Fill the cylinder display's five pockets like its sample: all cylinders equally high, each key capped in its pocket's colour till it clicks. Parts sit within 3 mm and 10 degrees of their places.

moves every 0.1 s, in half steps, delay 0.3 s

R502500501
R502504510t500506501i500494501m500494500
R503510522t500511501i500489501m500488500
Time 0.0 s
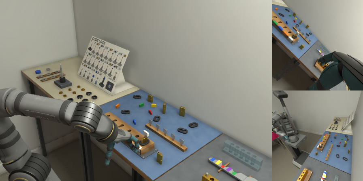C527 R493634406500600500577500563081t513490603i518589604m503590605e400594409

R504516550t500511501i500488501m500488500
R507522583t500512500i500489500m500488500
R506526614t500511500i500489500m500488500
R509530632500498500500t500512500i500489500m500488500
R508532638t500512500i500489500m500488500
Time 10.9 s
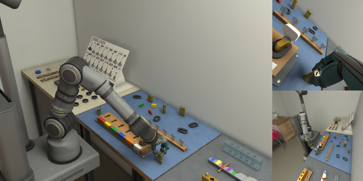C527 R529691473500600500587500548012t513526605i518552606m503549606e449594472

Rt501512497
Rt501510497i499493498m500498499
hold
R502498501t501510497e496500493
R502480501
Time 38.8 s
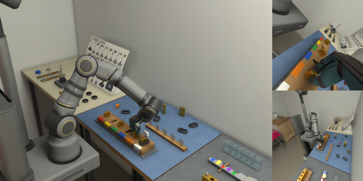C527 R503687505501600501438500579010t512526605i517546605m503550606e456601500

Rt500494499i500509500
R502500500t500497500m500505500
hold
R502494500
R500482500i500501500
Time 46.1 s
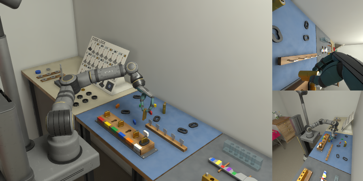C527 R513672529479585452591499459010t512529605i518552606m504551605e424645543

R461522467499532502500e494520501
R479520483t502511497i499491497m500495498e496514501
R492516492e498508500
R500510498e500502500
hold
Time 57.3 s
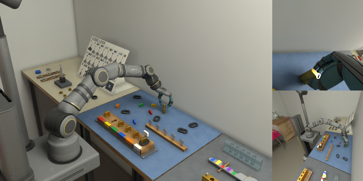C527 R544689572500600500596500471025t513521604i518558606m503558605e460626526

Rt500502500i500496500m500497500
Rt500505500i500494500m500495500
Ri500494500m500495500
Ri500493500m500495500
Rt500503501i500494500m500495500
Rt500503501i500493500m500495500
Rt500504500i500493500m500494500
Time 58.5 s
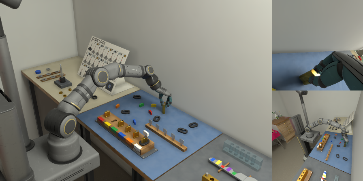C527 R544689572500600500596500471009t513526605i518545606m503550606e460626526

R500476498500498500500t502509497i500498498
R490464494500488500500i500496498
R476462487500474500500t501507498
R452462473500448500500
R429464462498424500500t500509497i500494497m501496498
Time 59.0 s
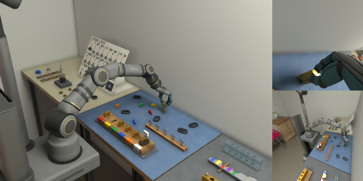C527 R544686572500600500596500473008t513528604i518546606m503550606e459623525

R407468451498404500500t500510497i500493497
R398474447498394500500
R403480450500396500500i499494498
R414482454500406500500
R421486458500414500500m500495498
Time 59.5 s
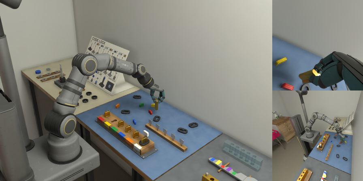C527 R527678563500600499595500532007t513528604i518546605m504550605e448600506

R426488459498416500500
R426490461500416500500
R420490460500410502500
R408492455502400501500
R401494451502390501500
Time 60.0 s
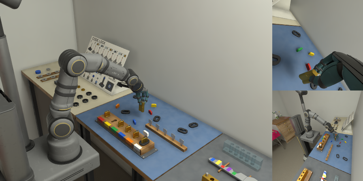C527 R510676554502600499556500583007t513528604i518546605m503550605e444593488

R396496448502386501500
R401498451503390503500
R413502456501402504500
R433506465501424504500
R455508476501448504500
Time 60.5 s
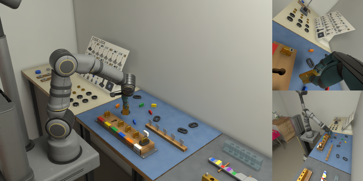C527 R486675542504600502470499596007t513528604i518546605m503550605e436591483

R474510486501470504500
R488510495
R498506499499494502500
R500502500
hold
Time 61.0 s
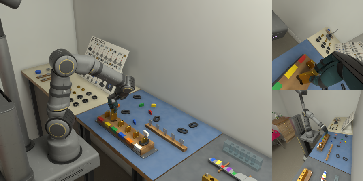C527 R476677537501600504436498577007t513528604i518546605m503550605e437591483

hold
R500500500501502498500
R500502500502502493500
R498506500503502489500
R498508500
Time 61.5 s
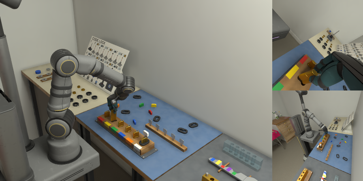C527 R475678537501600503435498576007t513528604i518546605m503550605e437591483

R498510500
R502512500
R502512500
R502510500
R500510500
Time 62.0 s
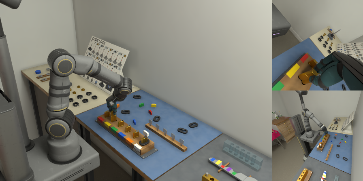C527 R475680537506600505436500577007t513528604i518546605m503550605e435591483

R500510500
R502510500
R502510500
R502510500
R500510500
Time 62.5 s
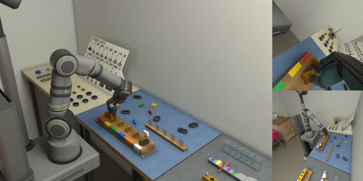C527 R475683537506600505436500577007t513528604i518546605m503550605e437591483

R500510500
R502510500
R502510500
R502510500
R500510500
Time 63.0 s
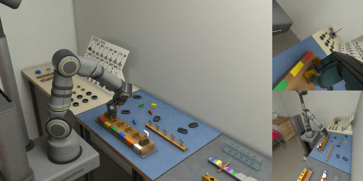C527 R475685537506600505436500577007t513528604i518546605m503550605e439591483

hold
hold
hold
R502502500t500505499i500497499m500497499
Rt501500500i500499500m500499500
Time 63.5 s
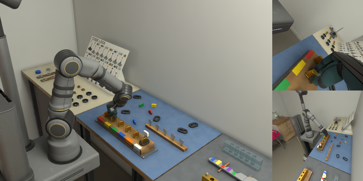C527 R475687537506600505436500577007t513528604i518546605m503550605e441592483

Rt500499500i500501500m500501500
Rt500498500i500502500m500502500
Rt500498500i500503500m500503500
Rt500497500i500503500m500503500
Rt500495500i500509500m500506500
Rt500497500
hold
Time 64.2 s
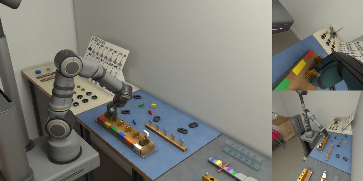C527 R475688537506600505436500577013t513525605i518548605m503552606e441592483

Rm500501500
R500488500
R500468500
R502446500
R502432500
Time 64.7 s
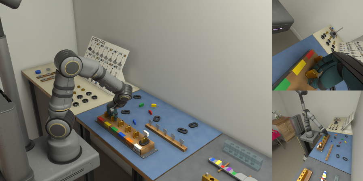C527 R475688537506600505436500577023t513522605i518557605m503557606e441592483

R502434500
R502444500
R502464500
R502482500
hold
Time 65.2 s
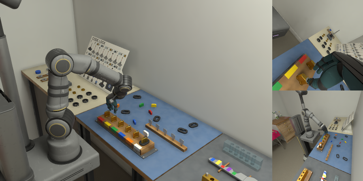C527 R475675537506600505436500577023t513521605i518557605m503557606e433591483

hold
R500500500
hold
Rt500499500i500502500m500499499
Rt499492501i499510501m500493495
Rt499481501i497521501m501484481
Rt500474499i496526499m502480466
Rt500475498i496522497m502488466
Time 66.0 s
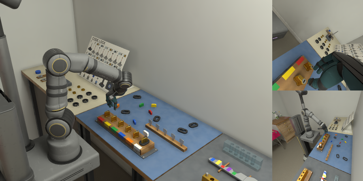C527 R475672537506600505436500577024t513521605i518558605m503557605e430590483

Rm501497479
Rm500499492
Rm500500495
hold
hold
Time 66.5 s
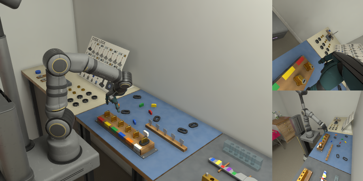C527 R475672537506600505436500577059t512491604i513588604m505537566e430590483

R508506515500504500500t501510501i500490501
R515512533500510500500t501516501i500484501
R527520565500520502500t500515501i500484501
R539524595499530502500t500513500i500488500
R547528620499538502500t500506500i500494500e593522518
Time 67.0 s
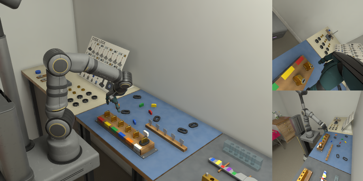C527 R476673540506600504438500578048t513498604i513579605m505537562e433591483

R553532635499542502500t500502500i500499500
R554532641500544502500t500505500i500496500
R555534643501546504500t500501500i500498500
R555534645501546504500t500502500i500497500
R555534643500546502500t500506500i500494500m500500499
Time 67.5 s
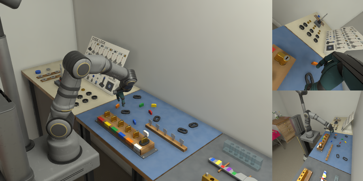C527 R485679562504600501458501591032t513509604i513569605m505537562e448594486

R555534643502544501500t500501500i500501500m500499500
R554532639502544501500i500502500
R548530626502540501500m500500501
R540528608502534501500
R530524577502524500500
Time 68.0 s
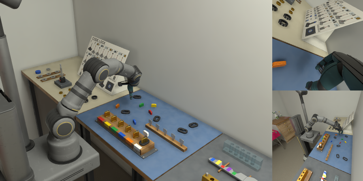C527 R497687595501600500492501600025t513513605i513565605m505537562e463608505

R521518550502516500500
R510510524
R504504509
hold
hold
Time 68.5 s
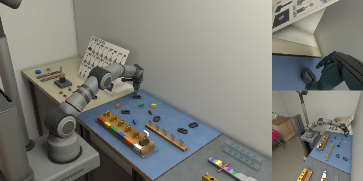C527 R505692615500600500513500599027t513512605i513567605m505537563e464626523

hold
hold
hold
R501498498500502500500
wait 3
R505500497
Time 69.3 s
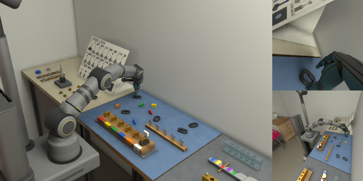C527 R505693615500600500515500599028t513512605i513567605m505537563e464627524

R511500495500502500500
hold
hold
R502498500
hold
hold
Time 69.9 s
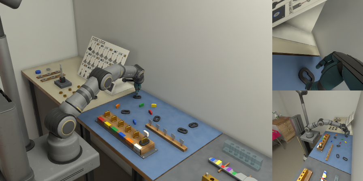C527 R506693615500600500516500599028t513512605i513567605m505537563e464627524

R500506500
R500516500
R500526500
R500528498
R501524498
R501518498
hold
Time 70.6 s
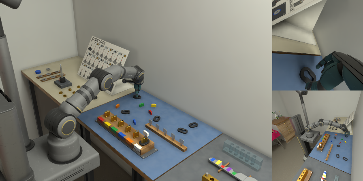C527 R506695615500600500516500599028t513512605i513567605m505537563e464629525

hold
hold
hold
R500500500
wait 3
Rt500503500i500497500
Rt500506500i500495500
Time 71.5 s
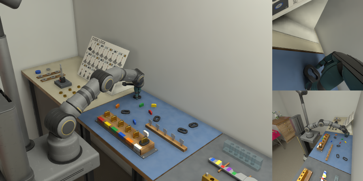C527 R506699615500600500516500599028t513511604i513567605m505537563e465630525

hold
R501502498t500505500i500495500
Rt500505500i500495500
hold
Rt500505500i500498500
Rt501507499i501493499m500500499
Rt501515497i502486497m500500497
Rt502521494i503480494
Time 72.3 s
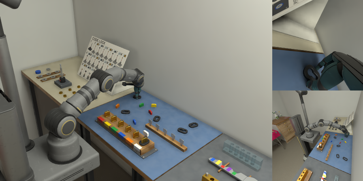C527 R506699615500600500516500599019t513517605i513560605m505537562e465630525

R500500500i502481494m500500497
R500488500t501522494i502479494m500500497
R500474498t501521494
R497462488500510500500m500500497
R491460471500522500500
R478460444500546500500
R466462416498568500500t502521494i503479493m500500498
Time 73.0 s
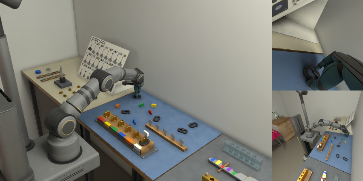C527 R506697615500600500516500599017t513518604i513559605m505537558e465629525

R458462393498586500500
R456462381500596500500
R455462379500598500500m500501498
R456464381500600500500
R456466381500600500500
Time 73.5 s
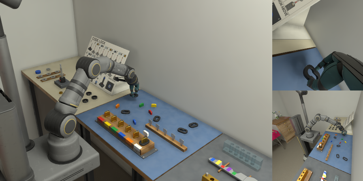C527 R501689601500600499552501585017t513518604i513559605m505537555e449609519

R455468379500602498500
R455470377498602499500
R455474377498602499500
R455480377496602499500
R455486379496602499500
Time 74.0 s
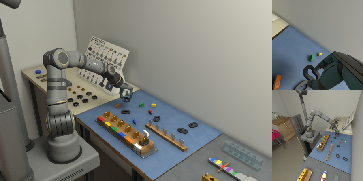C527 R490682574499600501597501524017t513518604i513559605m505538553e418600512

R458494391496594499500e464508488
R464502406498580500500e474508494
R472510431498558500500e484508500
R482514455498538500500
R492510477498520500500
